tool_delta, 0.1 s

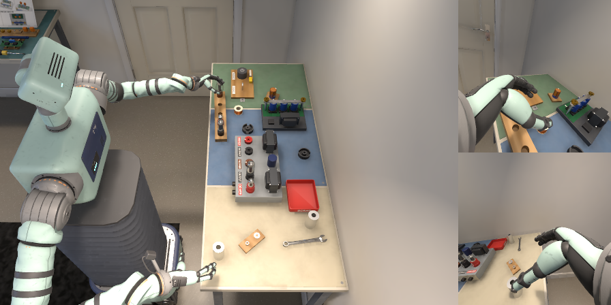R -87 993 349, 28 57 77, 94 0 -34, 81, tips 13 -10 103, 18 89 104, 3 90 105. L -37 1082 1186, 84 51 -18, -21 0 -98, 56, tips 13 -5 104, 17 -74 106, 4 -74 105. Base. Camera 1262, 0 80 60, 100 0 0

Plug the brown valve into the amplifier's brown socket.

R500500500500500500500t500500500 L477455485513500492501t501501500i500500500m500500500 B500500500
